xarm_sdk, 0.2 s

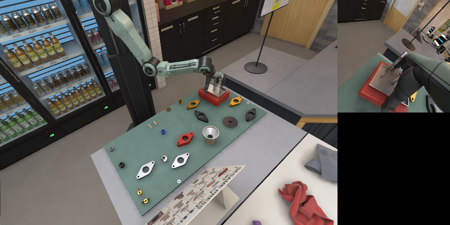R 326 523 948, -2 -3 -100, -39 92 -2, 115, tips 17 -10 148, 28 122 150, 5 166 137, -16 123 146. Base. Camera 1157 55 1685, -68 12 -72, 27 96 -10
arm.set_servo_cartesian([326.2, 523.2, 948.2, -178.8, -1.8, -157.3])
arm.set_gripper_position(850)
arm.move_thumb(16.5, -10.0, 148.1)
arm.move_index(27.7, 122.1, 149.7)
arm.move_middle(5.1, 166.4, 136.6)
arm.move_ring(-15.8, 123.1, 145.6)
base.move(0.0, 0.0, 0.0)

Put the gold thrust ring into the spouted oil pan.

arm.set_servo_cartesian([326.3, 523.3, 963.0, -178.8, -1.8, -157.3])
arm.move_thumb(19.5, -13.0, 147.1)
arm.move_index(27.7, 125.1, 148.7)
arm.move_middle(5.1, 127.4, 149.6)
arm.move_ring(-15.9, 126.1, 145.6)
base.move(0.1, 0.0, 0.0)
